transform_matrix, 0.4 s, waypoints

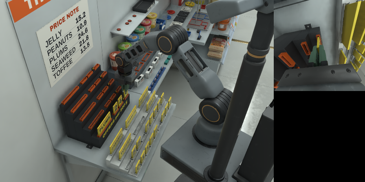R 571 -2 941, 1 0 -100, -95 -32 -1, 5. Base. Camera -229 786 1897, 51 -56 -66, -74 -67 0
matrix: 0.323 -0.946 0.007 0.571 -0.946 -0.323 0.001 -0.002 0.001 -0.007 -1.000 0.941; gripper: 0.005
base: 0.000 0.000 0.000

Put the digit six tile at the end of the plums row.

matrix: 0.324 -0.946 0.002 0.572 -0.946 -0.324 -0.004 0.000 0.004 -0.001 -1.000 0.931; gripper: 0.000
